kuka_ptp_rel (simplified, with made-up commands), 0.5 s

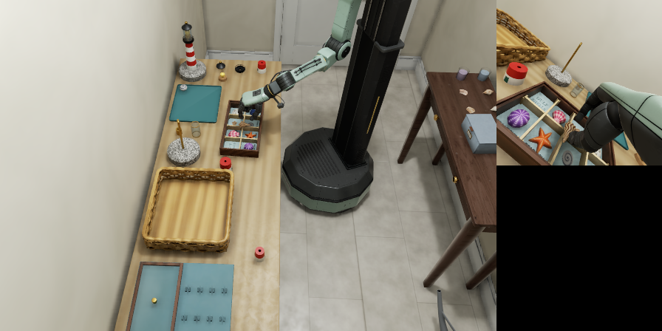R joints -22 -2 96 -36 -59 50, 587 104 101, 20 -7 -98, 92 -32 21, 14, tips 19 33 149, 20 79 150, 8 52 90, -13 48 79. Torso joints 803. Base. Camera 1041 1440 1522, -20 -59 -79, -94 33 0

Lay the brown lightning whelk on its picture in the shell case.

PTP_REL {A1 8.20, A2 -0.75, A3 2.25, A4 22.51, A5 6.44, A6 -35.29}
GRIP(13.8)
